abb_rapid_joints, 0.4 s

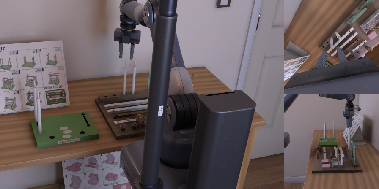R joints 2 56 43 0 81 28, 673 -19 243, 0 1 -100, -49 -87 0, 36. Torso joints 567. Base. Camera -956 584 1021, 80 -34 -49, -35 -93 8
MoveAbsJ [1.9,56.0,43.3,0.3,80.6,27.5], vmax, fine, tool0;
g_MoveTo 36.1;
Set_torso [567.4];
Set_base [0.0,0.0,0.0];

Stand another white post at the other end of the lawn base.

MoveAbsJ [1.9,56.9,44.0,0.3,79.1,27.5], vmax, fine, tool0;
Set_base [0.2,-0.1,0.0];
